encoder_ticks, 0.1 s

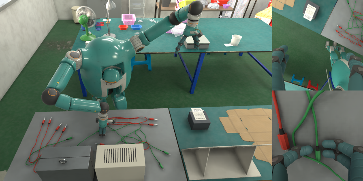R joints 84 56 -96 116 75 -71 104, 364 -188 0, -4 -11 -99, 92 -39 0, 19, tips 0 -19 129, 12 17 130, -12 17 131. L joints 155 84 -112 79 -57 115 -66, 397 382 522, 0 0 -100, 0 -100 0, 126, tips 0 75 145, 12 -74 147, -12 -74 147. Torso joints 470. Base. Camera 1158 -351 1052, -67 35 -65, 45 89 2
3006,2690,953,3365,2899,1245,3227,19,0,-19,129,12,17,130,-12,17,131,3808,3005,774,2942,1398,3362,1295,126,0,75,145,12,-74,147,-12,-74,147,470,0,0,2048

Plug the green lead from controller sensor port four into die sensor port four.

3001,2700,950,3369,2895,1249,3222,19,0,-19,129,12,18,131,-12,18,131,3808,3004,774,2941,1397,3362,1295,126,0,75,145,12,-74,147,-12,-74,147,470,0,0,2048
